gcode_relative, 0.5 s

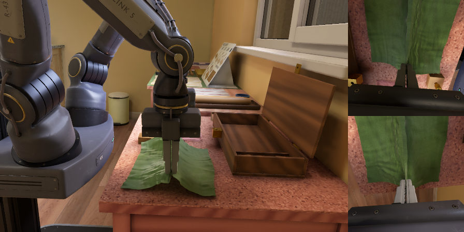R 376 -277 56, 4 0 -100, 100 -1 4, 2. L 381 -66 57, 4 0 -100, -100 2 -4, 2. Base. Camera 374 -779 314, 1 96 -28, 100 1 4

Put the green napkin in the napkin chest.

T1 G91 G1 X8.3 Y5.6 Z104.0 A-0.4 B-5.6 C0.1 S0.0
T2 G91 G1 X7.5 Y6.5 Z104.6 A-0.2 B-5.6 C0.0 S4.2
